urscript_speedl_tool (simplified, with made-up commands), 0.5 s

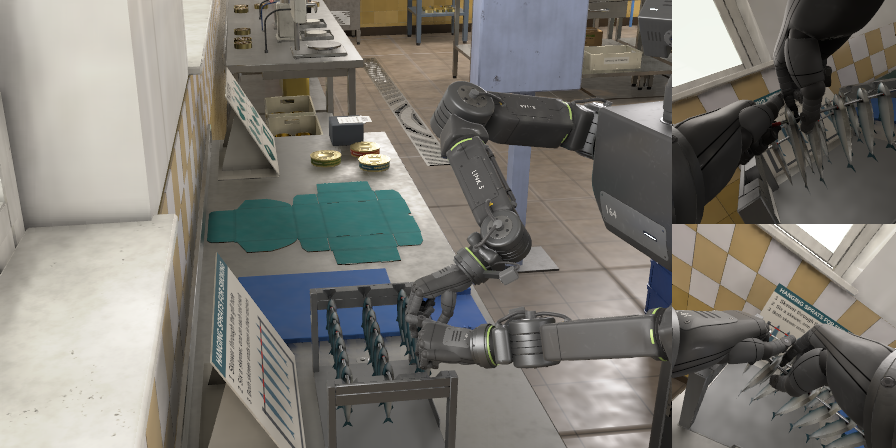R 128 686 1179, -23 95 -22, -97 -25 -6, 6, tips 13 26 104, 13 53 106, 5 37 63, -9 34 56, -18 33 50. L 117 716 1152, -44 78 45, 85 52 -6, 0, tips 45 -84 65, 19 -39 47, 4 -38 45, -10 -35 39, -25 -36 38. Base. Camera 890, -1 39 92, 100 2 0

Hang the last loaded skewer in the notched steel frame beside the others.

right: speedl(in_tool([0.000, 0.000, 0.000, 0.00, 0.00, 0.00]), a=5)
right: rq_move(255)
right: set_thumb([0.001, 0.008, 0.000])
right: set_index([0.001, -0.014, 0.000])
right: set_middle([0.000, 0.000, 0.000])
right: set_ring([0.000, 0.000, 0.000])
right: set_little([0.000, 0.000, 0.000])
left: speedl(in_tool([0.000, 0.000, 0.000, 0.00, 0.00, 0.00]), a=5)
left: rq_move(255)
left: set_thumb([0.000, 0.000, 0.000])
left: set_index([0.000, 0.000, 0.000])
left: set_middle([0.000, 0.000, 0.000])
left: set_ring([0.000, 0.000, 0.000])
left: set_little([0.000, 0.000, 0.000])
set_base([0.000, 0.000, 0.000])
